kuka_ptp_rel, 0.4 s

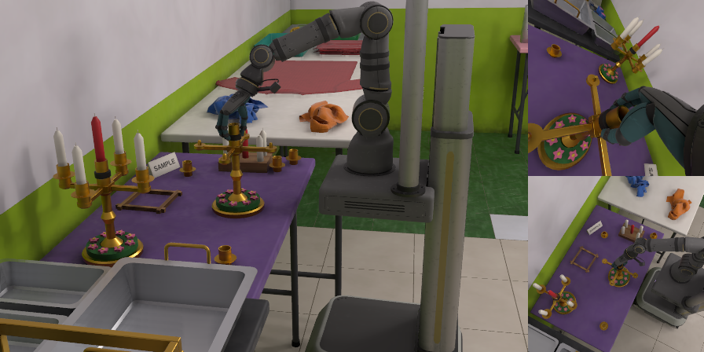R joints -6 -7 16 119 28 37 -42, 400 200 936, -1 -1 -100, 69 72 -1, 31, tips 12 18 104, 20 62 105, 5 61 105. Torso joints 427. Camera -139 1783 1460, 26 -90 -36, -96 -27 -4

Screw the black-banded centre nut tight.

PTP_REL {A1 36.23, A2 -7.95, A3 43.65, A4 -2.22, A5 -29.73, A6 5.50, A7 69.76}
GRIP(15.9)
